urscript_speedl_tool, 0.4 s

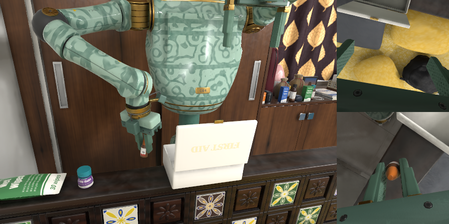R -64 339 586, 10 98 15, 85 0 -53, 21. L 188 22 515, 0 100 0, 97 0 22, 110. Camera 427, 1 36 93, 100 -2 0

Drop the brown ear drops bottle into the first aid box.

speedl(in_tool([0.103, 0.165, -0.073, 0.00, -0.66, 0.01]), a=5) # right
rq_move(255) # right
speedl(in_tool([0.000, 0.000, 0.000, 0.00, 0.00, 0.00]), a=5) # left
rq_move(0) # left
